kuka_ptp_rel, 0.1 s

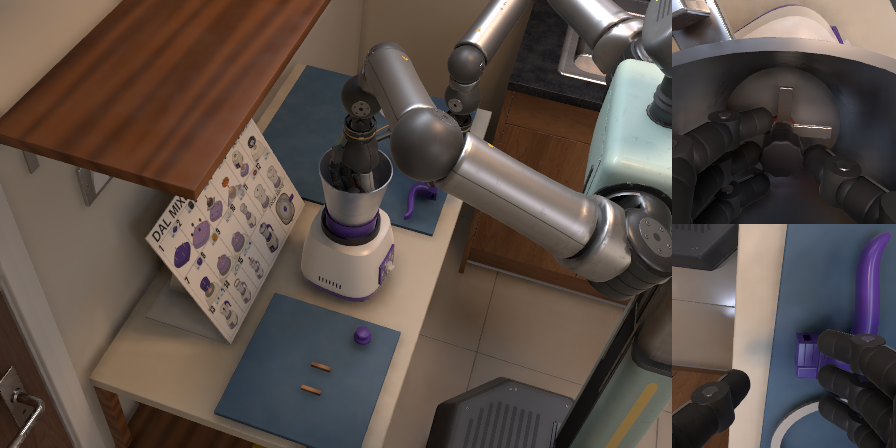R joints 105 48 -124 128 -67 -6 154, 397 -236 92, 0 -1 -100, 98 20 0, 41, tips 0 -30 145, 23 29 147, 0 29 147, -23 29 146. L joints 118 12 -114 91 -71 26 127, 544 39 247, 0 0 -100, -75 66 0, 24, tips 0 21 145, 23 -16 147, 0 -21 147, -23 -15 146. Torso joints 815. Base. Camera 289 1053 1291, 18 -65 -74, -95 -32 5

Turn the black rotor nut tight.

R: GRIP(41.6)
L: PTP_REL {A1 0.60, A2 -0.13, A3 -0.99, A4 0.17, A5 1.01, A6 0.53, A7 -8.92}
L: GRIP(5.7)
L: SET_thumb({thumb_x 0.0, thumb_y -8.4, thumb_z -4.4})
L: SET_index({index_x 0.0, index_y 4.6, index_z -1.2})
L: SET_middle({middle_x 0.0, middle_y 4.7, middle_z -1.6})
L: SET_ring({ring_x 0.0, ring_y 4.4, ring_z -1.5})
